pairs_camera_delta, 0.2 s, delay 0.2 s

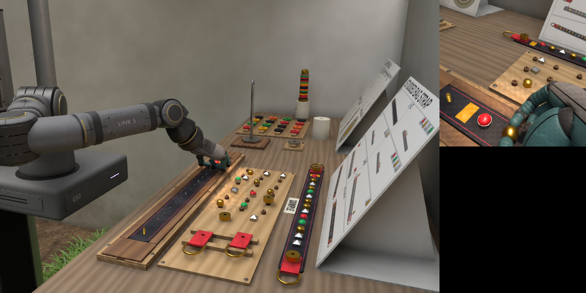R -15 57 1020, 0 64 77, 97 19 -15, 7, tips 14 24 91, 15 51 92, 6 37 62. Base. Camera 1140, 1 -96 -28

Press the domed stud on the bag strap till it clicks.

position x=+0 y=+0 z=+0 rotation rx=+0.1 ry=+0.0 rz=+0.1 grip=-4 thumb thumb_x=+0 thumb_y=+2 thumb_z=-1 index index_x=+0 index_y=-4 index_z=-1 middle middle_x=+0 middle_y=+0 middle_z=-1 | base forward=+0 left=+0 turn_left=+0.0
